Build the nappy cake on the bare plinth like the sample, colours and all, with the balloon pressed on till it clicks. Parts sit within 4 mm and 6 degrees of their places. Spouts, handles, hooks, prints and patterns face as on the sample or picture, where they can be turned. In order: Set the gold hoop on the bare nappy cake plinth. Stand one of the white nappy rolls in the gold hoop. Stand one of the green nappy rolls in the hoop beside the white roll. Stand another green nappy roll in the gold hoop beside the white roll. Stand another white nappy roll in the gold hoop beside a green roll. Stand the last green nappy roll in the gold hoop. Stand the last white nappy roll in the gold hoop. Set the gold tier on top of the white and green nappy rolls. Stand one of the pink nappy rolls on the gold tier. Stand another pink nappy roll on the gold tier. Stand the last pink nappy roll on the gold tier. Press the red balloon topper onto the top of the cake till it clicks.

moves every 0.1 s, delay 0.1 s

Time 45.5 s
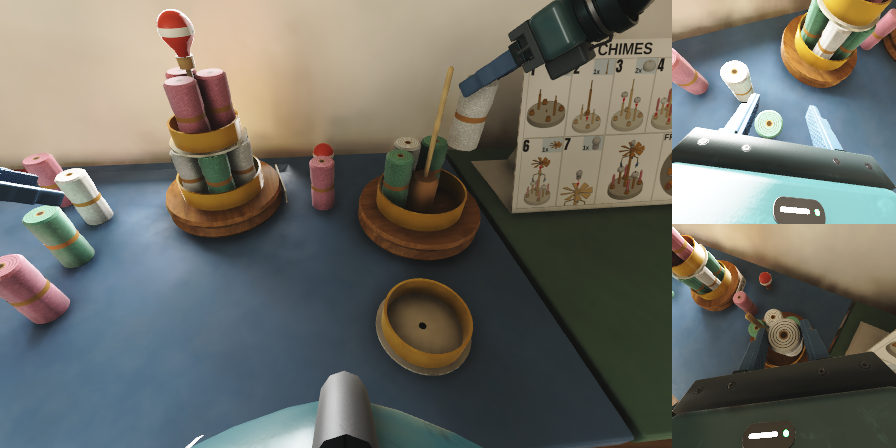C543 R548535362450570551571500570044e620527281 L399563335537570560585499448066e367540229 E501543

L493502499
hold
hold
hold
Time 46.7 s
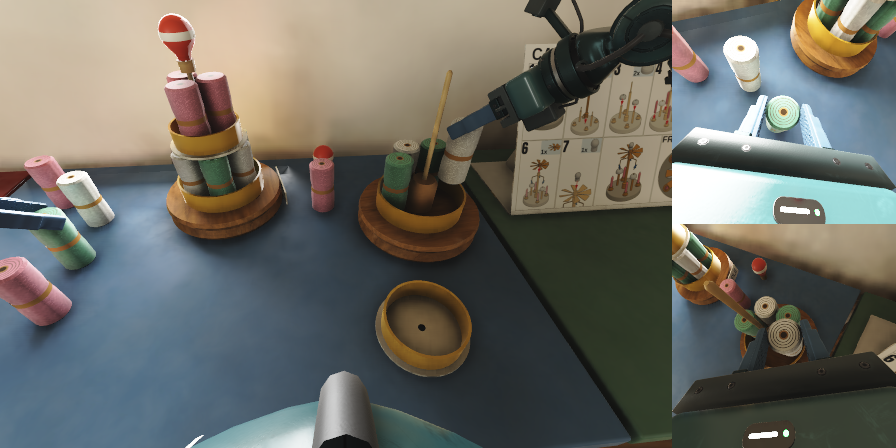C543 R547552362450570551572500570044e622533279 L395575334537570561586500448045e367541227 E501543

R500516500
R500516500 L499502500499500500496
R500516500
R500515500
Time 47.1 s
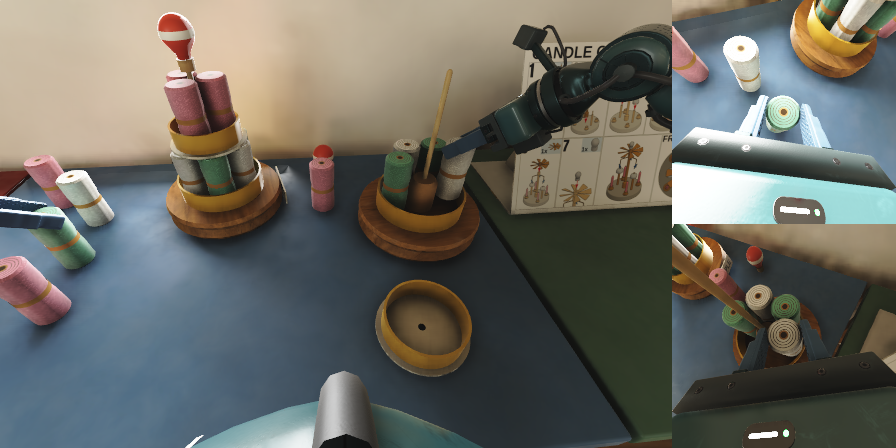C543 R548560362450570551572500570044e623535278 L395574334537570560586499448045e367542227 E501543

R500511500
R500507500
hold
R499501500
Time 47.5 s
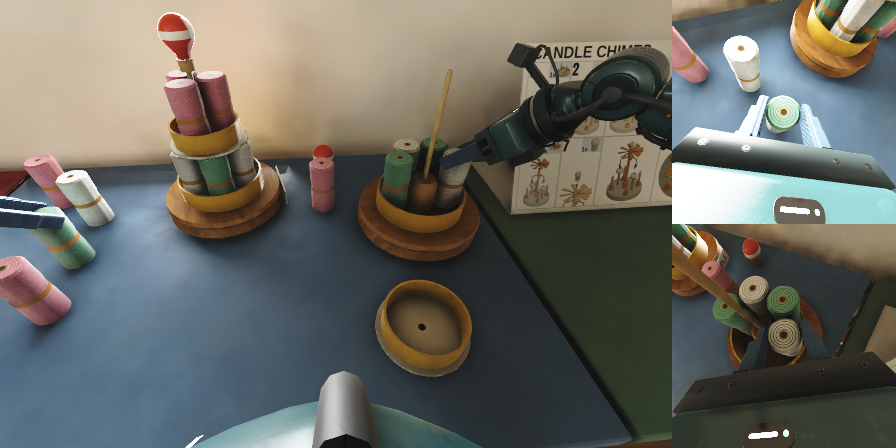C543 R548564362450570551572500570044e624537277 L395574334537570560586499448045e367542227 E501543

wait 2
R499501500500500500510
hold
R500500501
hold
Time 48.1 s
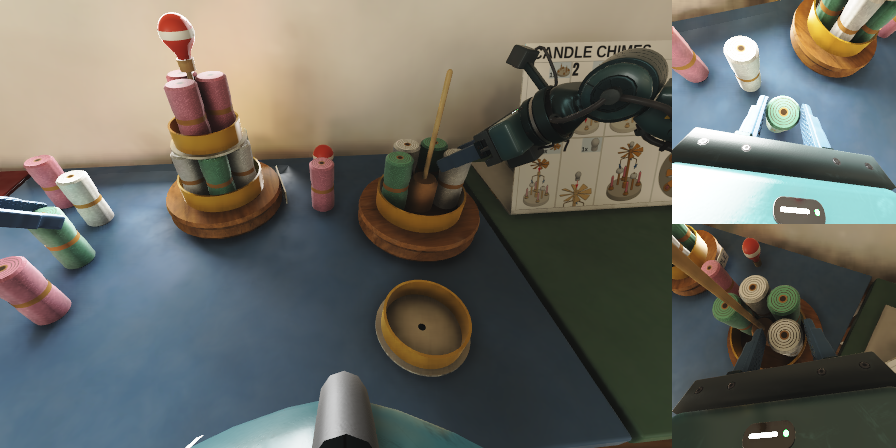C543 R547564362450570551572500570054e624537277 L395574334537570560586499448045e367542227 E501543

R500495500 L501498499
R500487500 L503490499
R500482496500498500500 L513482498
R502481490500495500500 L529478497501501500500
